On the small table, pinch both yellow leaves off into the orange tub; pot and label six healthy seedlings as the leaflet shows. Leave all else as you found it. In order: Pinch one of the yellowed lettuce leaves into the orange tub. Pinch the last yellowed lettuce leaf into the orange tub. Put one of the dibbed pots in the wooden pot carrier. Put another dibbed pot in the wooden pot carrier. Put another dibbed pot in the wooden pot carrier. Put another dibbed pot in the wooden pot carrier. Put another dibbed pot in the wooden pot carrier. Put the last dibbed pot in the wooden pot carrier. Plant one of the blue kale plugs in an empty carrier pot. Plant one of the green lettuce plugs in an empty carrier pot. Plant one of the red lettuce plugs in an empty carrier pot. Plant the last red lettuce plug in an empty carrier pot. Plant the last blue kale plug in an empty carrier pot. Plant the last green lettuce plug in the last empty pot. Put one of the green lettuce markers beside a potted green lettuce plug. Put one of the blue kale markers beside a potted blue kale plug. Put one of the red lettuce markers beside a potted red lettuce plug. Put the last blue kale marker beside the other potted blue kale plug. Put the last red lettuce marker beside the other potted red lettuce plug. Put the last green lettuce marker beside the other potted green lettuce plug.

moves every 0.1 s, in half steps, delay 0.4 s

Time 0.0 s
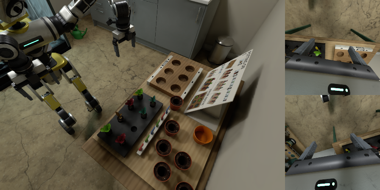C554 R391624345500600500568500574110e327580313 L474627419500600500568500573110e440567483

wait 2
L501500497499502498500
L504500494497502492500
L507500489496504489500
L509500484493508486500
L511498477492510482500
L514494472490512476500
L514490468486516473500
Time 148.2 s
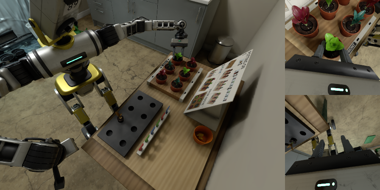C554 R424648287480594528419500441054e365581284 L560668452495576436400500509039e491625486

L502468529
L504452541
L505440543
L502432517504504500500
L500428479509506500483
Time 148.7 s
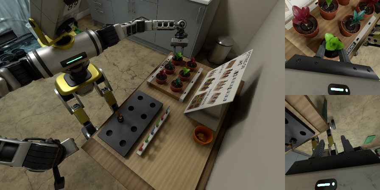C554 R424648287480594528419500441054e365581284 L560665454495576436400501509039e491625486

L494430444513508500500
L491434421515512499500e513468495
L487444409515512499500
L483458402517512498500
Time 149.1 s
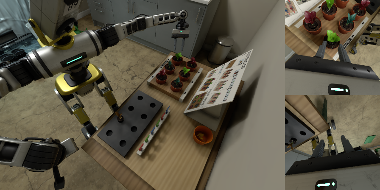C554 R424648287480594528419500441054e365581284 L560652460494578437401501510039e493619486

L479474398516514496500
L476488397516514496500
L473506396516512496500
L471520397513512495500
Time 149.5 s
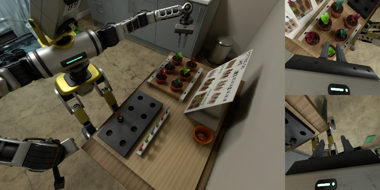C554 R424648287480594528419500441054e365581284 L558638442490585448402500518022e497613484

L472534402513512495500
L471544404513510495500
L467550406511510496500
L466550409511510496500
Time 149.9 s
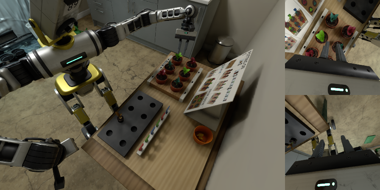C554 R424648287480594528419500441054e365581284 L553637419488591460404500528022e504610479

L467546406512510493500
L466542405512512493500
L462534405511512494500e541486421
L461528403511510494500e539484413
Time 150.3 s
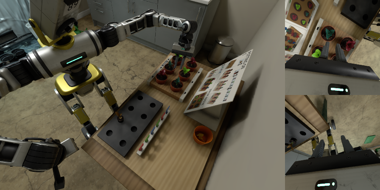C554 R424648287480594528419500441054e365581284 L547647398488595471407500536022e512607470

L460520401512510493500e536484403
L457514400512510493500e529484398
L454506400511510494500e520482391
L454500402510510493500
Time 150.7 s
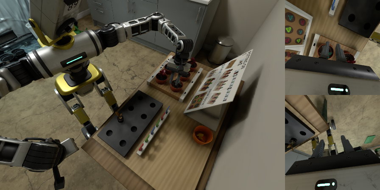C554 R424648287480594528419500441054e365581284 L539656377490598481410500544022e522604453

L454492402510508493500
L452488403510508493500
L453494405510510493500
L457506416508508493500
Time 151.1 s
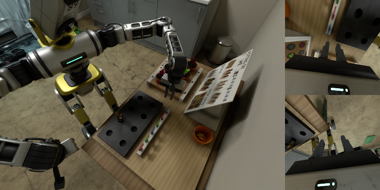C554 R424648287480594528419500441054e365581284 L530658355494599491414499551022e527600429

L470524446505504497500
L488536477502502499500
L499528494
hold
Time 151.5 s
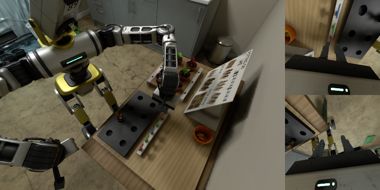C554 R424648287480594528419500441054e365581284 L520657334499600499417500556022e524598404

L500500500
hold
hold
L500516500
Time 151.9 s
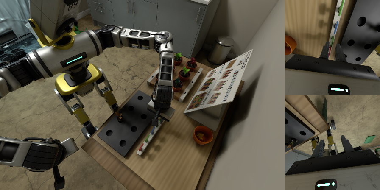C554 R424648287480594528419500441054e365581284 L518663329500600501418499557022e523601400

L501532502
L501540502e500508500
L501536502e500508500
L499520498497500499500
hold
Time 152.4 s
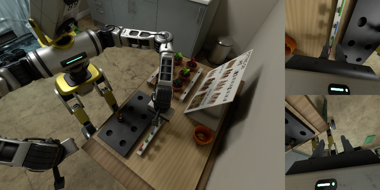C554 R424648287480594528419500441054e365581284 L518665329500600501418500557022e523602400

L500500500
hold
L500500500500500500478
hold
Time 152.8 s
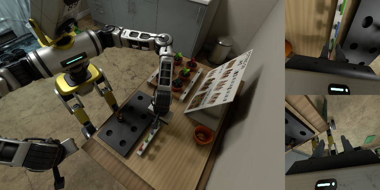C554 R424648287480594528419500441054e365581284 L518671329500600500418500557022e523603400

hold
hold
hold
hold
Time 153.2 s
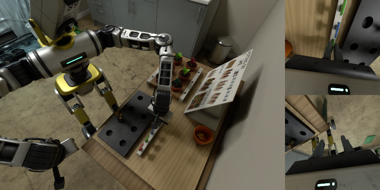C554 R424648287480594528419500441054e365581284 L518671329500600500418500557002e523603400

L500486500
L500468500
L500450500
L505442502
L530450502
L561466503
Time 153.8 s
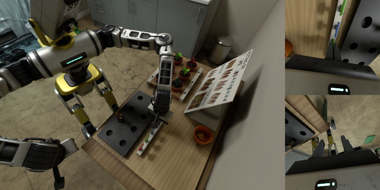C554 R424648287480594528419500441054e365581284 L518668329500600499418501557002e523602400

L586482512
L601492522
L603496539
L598496554
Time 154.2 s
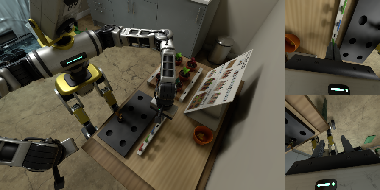C554 R424648287480594528419500441054e365581284 L524657329500600500418500557002e523598401

L586496570502502499500
L574496582
L561494592
L551494598e507496580
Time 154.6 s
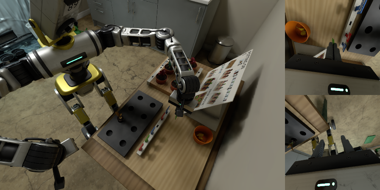C554 R424648287480594528419500441054e365581284 L546656338500600499418500557002e525599407

L542496602e501494586
L537496605
L535496606
L535496606
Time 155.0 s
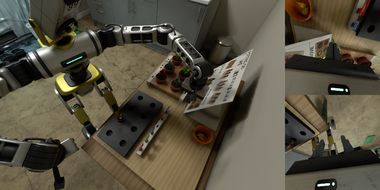C554 R424648287480594528419500441054e365581284 L560655358500600500419500558002e527599422

L538496607
L544496601
L553502594
L557510580
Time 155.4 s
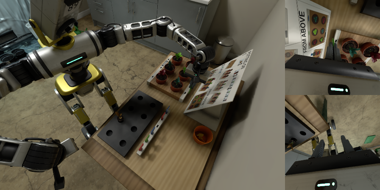C554 R424648287480594528419500441054e365582284 L567654381500600500419500558002e525600440

L540524553
L521536525
L507530508
L503516501
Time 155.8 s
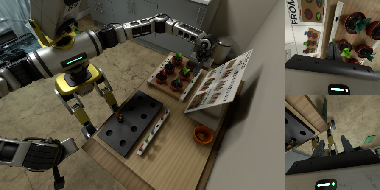C554 R424648287480594528419500441054e365582284 L578654402499600500419500558002e523602449

L499506498
L499502498
hold
hold
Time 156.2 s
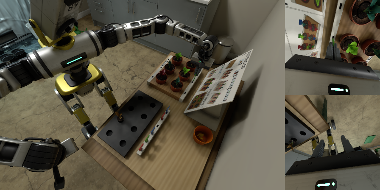C554 R424648287480594528419500441054e365582284 L580660406500600500419500558002e523604449

hold
L500502500
L498506501
L496510502500498500500
L496510502
L498510501
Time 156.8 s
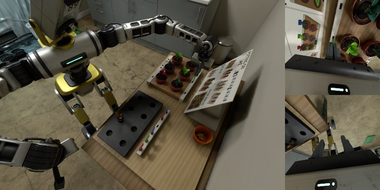C554 R424648287480594528419500441054e365582284 L580661405500600500419500558002e523604449

L500512500
L500512500
L500512500
L500512500
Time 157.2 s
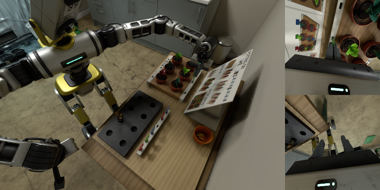C554 R424648287480594528419500441054e365582284 L580663406500600500418500557002e523605450

L500512500
L500510500
L500510500
L500510500
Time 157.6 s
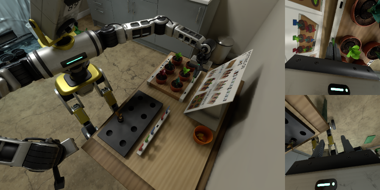C554 R424648287480594528419500441054e365582284 L580665406500600500418500557002e523605450

L500510500
L500506500
L500502500500500500514
hold
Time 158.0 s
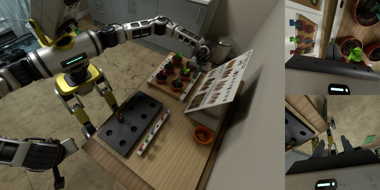C554 R424648287480594528419500441054e365582284 L580668406500600500418500557002e523606449

hold
hold
hold
hold
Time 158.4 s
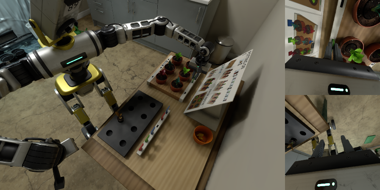C554 R424648287480594528419500441054e365582284 L580669406500600500418500557016e523606449

L500470500
L496440497
L481434478e498478501
L464446458500500500506
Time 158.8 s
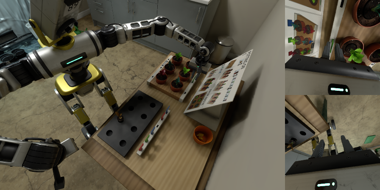C554 R424648287480594528419500441054e365582284 L580669406500600500418500557016e523606449

L447462440
L437474430
L434486424
L433494423
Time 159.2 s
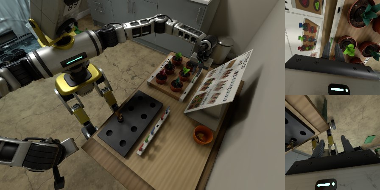C554 R424648287480594528419500441054e365581284 L576656401500600500418500557022e523602450

L432504421
L433510423e509492461
L431514424e508490457
L431512424e507490451
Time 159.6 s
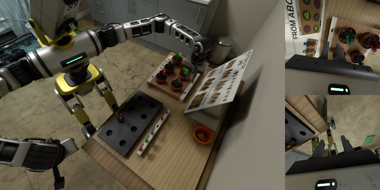C554 R424648287480594528419500441054e365581284 L562652385500600500418500557022e524601446

L431508424
L434502424
L438510427
L445522437
